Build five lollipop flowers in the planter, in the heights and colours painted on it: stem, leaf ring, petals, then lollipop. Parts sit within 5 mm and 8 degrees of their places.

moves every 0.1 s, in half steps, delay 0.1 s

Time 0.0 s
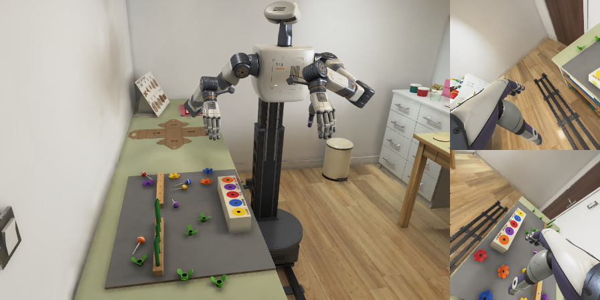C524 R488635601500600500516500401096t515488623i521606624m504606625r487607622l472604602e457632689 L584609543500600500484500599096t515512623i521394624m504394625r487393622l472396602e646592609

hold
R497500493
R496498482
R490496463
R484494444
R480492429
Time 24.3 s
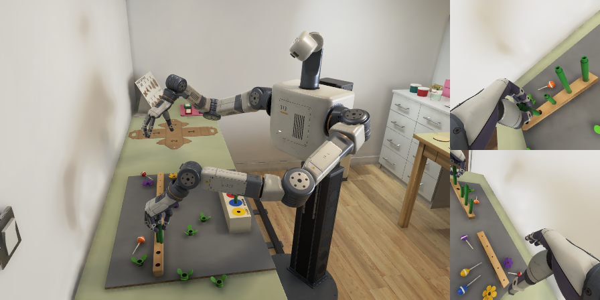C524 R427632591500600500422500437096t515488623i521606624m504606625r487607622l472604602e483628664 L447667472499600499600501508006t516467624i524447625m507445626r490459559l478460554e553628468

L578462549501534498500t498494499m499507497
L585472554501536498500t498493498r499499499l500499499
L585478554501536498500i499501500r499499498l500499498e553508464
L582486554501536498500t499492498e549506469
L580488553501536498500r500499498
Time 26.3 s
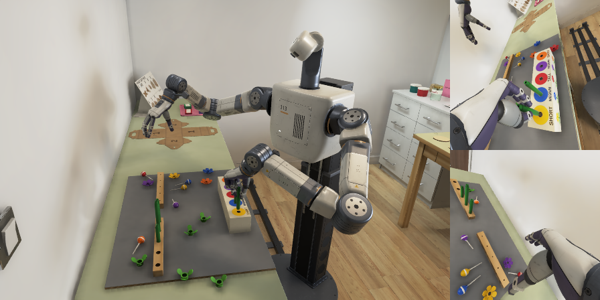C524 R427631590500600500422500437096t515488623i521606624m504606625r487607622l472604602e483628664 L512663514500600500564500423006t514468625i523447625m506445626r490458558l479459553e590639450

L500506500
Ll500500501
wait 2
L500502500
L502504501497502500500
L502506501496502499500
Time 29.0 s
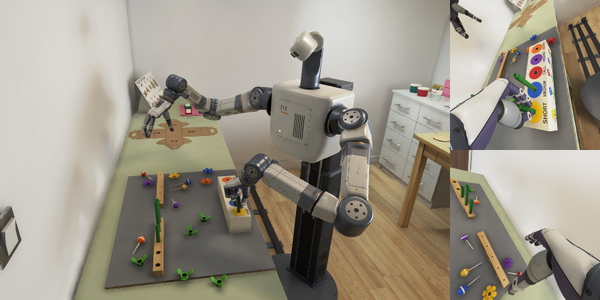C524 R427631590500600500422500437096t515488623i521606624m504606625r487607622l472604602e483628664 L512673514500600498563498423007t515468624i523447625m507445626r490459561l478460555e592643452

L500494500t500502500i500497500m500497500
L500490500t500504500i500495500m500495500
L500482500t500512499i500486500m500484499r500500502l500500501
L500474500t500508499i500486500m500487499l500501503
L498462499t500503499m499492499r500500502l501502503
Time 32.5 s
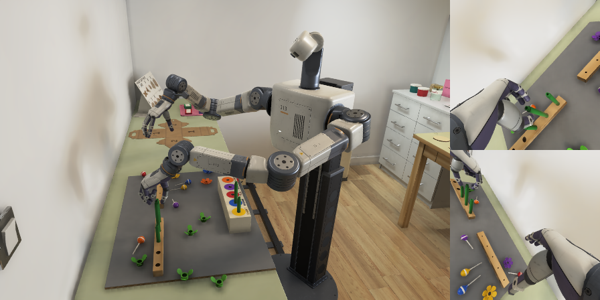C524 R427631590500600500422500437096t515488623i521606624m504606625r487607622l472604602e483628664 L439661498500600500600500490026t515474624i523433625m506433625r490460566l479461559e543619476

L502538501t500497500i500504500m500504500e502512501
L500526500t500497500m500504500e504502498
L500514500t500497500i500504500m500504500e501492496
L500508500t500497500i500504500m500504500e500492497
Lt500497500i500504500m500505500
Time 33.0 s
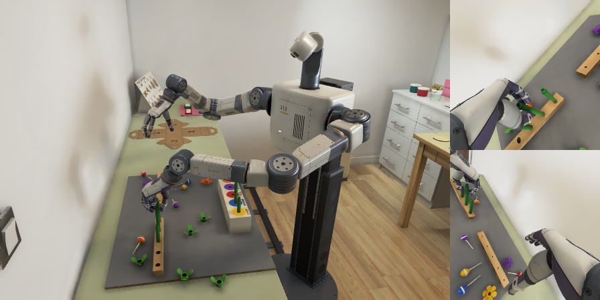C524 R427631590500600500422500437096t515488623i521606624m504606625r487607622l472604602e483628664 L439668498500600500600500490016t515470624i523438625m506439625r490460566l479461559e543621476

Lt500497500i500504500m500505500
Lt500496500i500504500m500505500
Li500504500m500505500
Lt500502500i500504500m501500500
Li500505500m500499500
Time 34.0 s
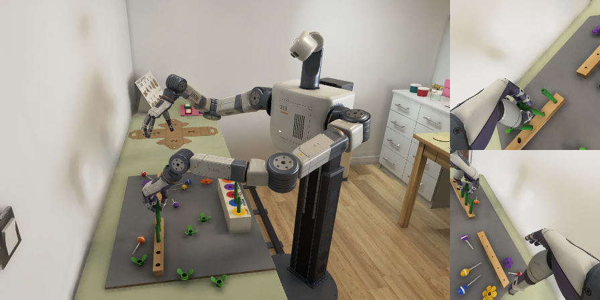C524 R427631590500600500422500437096t515488623i521606624m504606625r487607622l472604602e483628664 L439667498500600500600500490006t516466624i524445625m507445625r490460564l478461558e543620476

L500452500500502500500t500494499m499504499r500500497l501500498
L503448502500506500500l500499498
L513446509500510500500r500499498
L529446518500516500500i500503499l500499499
L549450531500524500500r500499498l500499499e524486463
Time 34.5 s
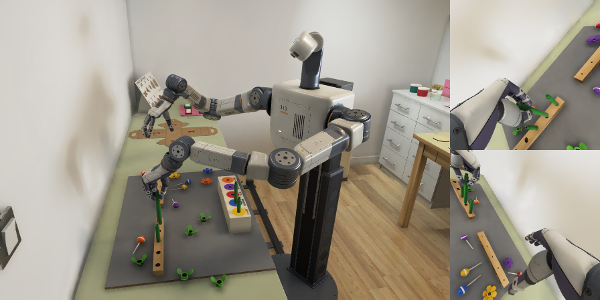C524 R427632590500600500422500437096t515488623i521606624m504606625r487607622l472604602e483628664 L441654500500600500599500485006t516466624i523445625m506445626r490459560l479460555e543615474

L567456543500530500500t500494498m500504498e530490458
L579462552501534498500t500493498i499503499m500505498l500500499e535496459
L582470557501536498500t500492498i499504499r499499498l500500498e533502465
L582478557501536498500e528506471
L582484557501536498500m500505498e529508474
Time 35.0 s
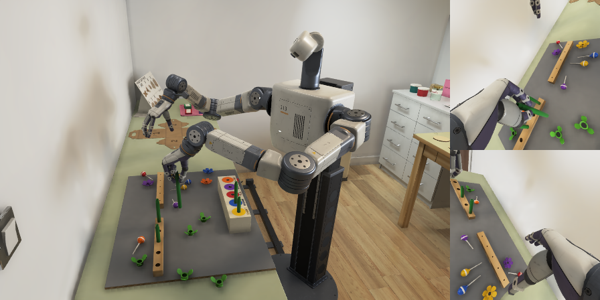C524 R427631590500600500422500437096t515488623i521606624m504606625r487607622l472604602e483628664 L459644512500600500591500458005t516466624i524446625m506445626r490458558l478459553e551613464

L581490556501536498500e525508479
L582492554501538498500
L583494555501538498500
L582496557501536498500
L582500557501536498500
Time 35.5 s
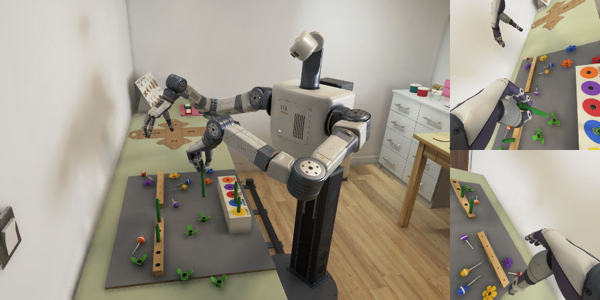C524 R427631590500600500422500437096t515488623i521606624m504606625r487607622l472604602e483628664 L478642525500600500575500434005t516466625i524446625m506445626r490458557l478459552e557615459

L584504558501536498500
L586508559501536498500
L585512556500534500500e507512497
L571518549500528500500e506512499
L550518533501518498500
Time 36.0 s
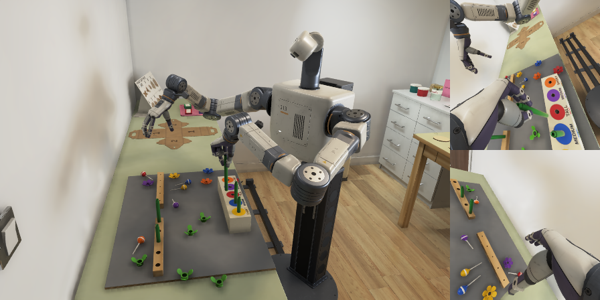C524 R427631590500600500422500437096t515488623i521606624m504606625r487607622l472604602e483628664 L502644541499600500548500412005t516466625i524446625m506445626r490458557l478459552e560619457

L526518519501510498500
L511514508501506498500
L503512502
L502510501
L500510500
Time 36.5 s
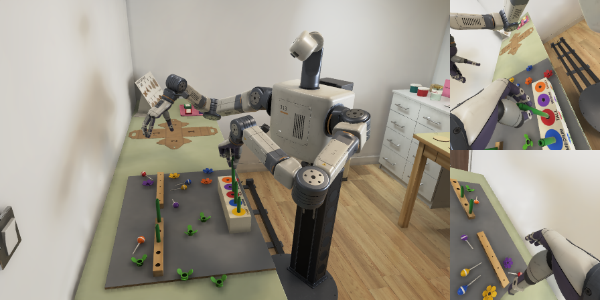C524 R427631590500600500422500437096t515488623i521606624m504606625r487607622l472604602e483628664 L507647545500600500541500409005t516466625i524446625m506445626r490458557l478459552e560622458

L500508500
hold
hold
hold
L501502498499500502500
L501504496500500507500
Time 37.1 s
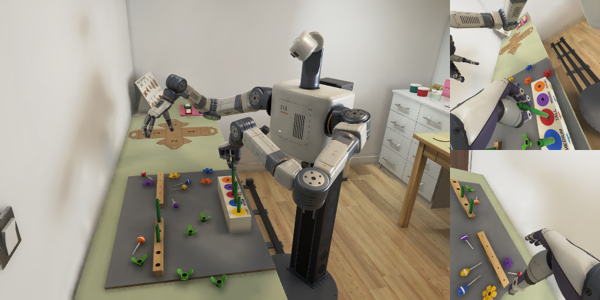C524 R427631590500600500422500437096t515488623i521606624m504606625r487607622l472604602e483628664 L507649545500600500541500409005t516466625i524446625m506445626r490458557l478459552e561623458

L501506496500500507500
R500500500 L501510498
L500512500m499506497r500499499l500499499
L500512500
L500512500
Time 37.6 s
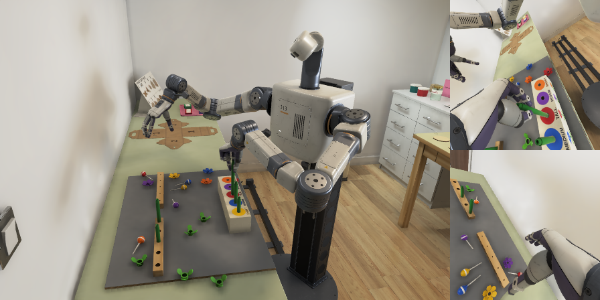C524 R427631590500600500422500437096t515488623i521606624m504606625r487607622l472604602e483628664 L507651544497600500541501409005t516466625i524446625m506445626r490457557l478459551e563624457

L500512500
L500512500
L500512500
L500512500
L500512500
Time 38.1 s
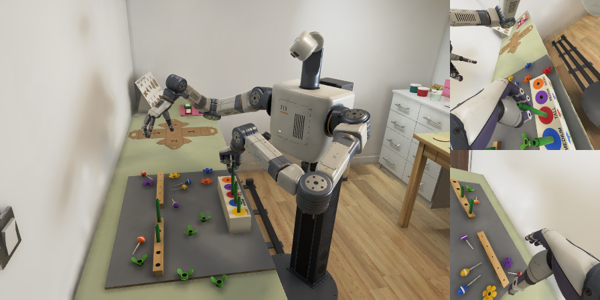C524 R427632591500600500422500437096t515488623i521606624m504606625r487607622l472604602e483628664 L507654544497600500541501409005t516466625i524446625m506446625r490457556l478458551e563626457

L500512500
L500512500
L500512500
L500512500
L500508500
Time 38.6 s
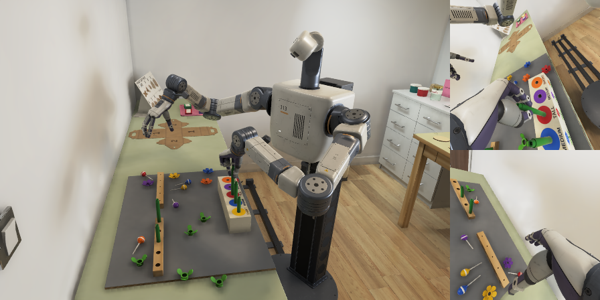C524 R427632591500600500422500437096t515488623i521606624m504606625r487607622l472604602e483628664 L507657544497600500541501409005t516466625i524446625m506446625r490457556l478458551e564628457

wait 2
Lt500494498i499502499m500504498
L500498500t500498500i500501500m500501500
L500494500t500501500i500499500m500499500
L500488500t500503500i500497500m500496500
L500478500t500505499i500492500m500493499
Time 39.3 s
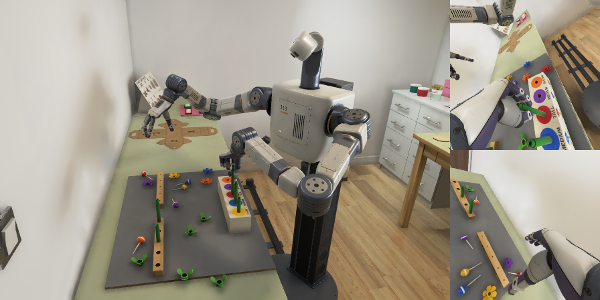C524 R427631590500600500422500437096t515488623i521606624m504606625r487607622l472604602e483628664 L507657544497600500541501409007t516467625i524445626m506444626r490457556l478458551e564628457

L500470500t500513499i500484499m500485499r500501502l500500503
L498466499t500508500i500487500m500488500r501503504l501502505
L496466499r500501503l501503504
L489472495500496500500i500498500r500501506l501502504
L480480490500492500500t500499500l500500503
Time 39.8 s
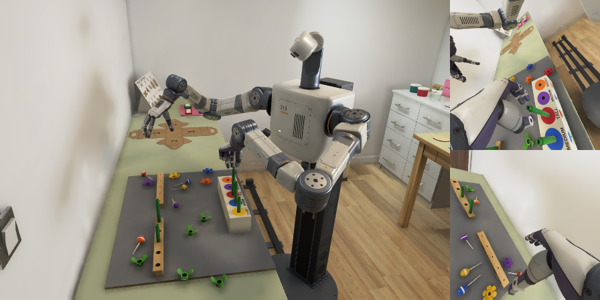C524 R427631591500600500422500437096t515488623i521606624m504606625r487607622l472604602e483628664 L507649544497600500542502409032t515477624i524430625m506430625r490459560l478461556e562624457

L451482479500486500500m501500500r500501505
L423480467500480500500r500500502l500500502
L404486458500474500500r500500502
L401494456501472498500r500500501
L403498457500470500500
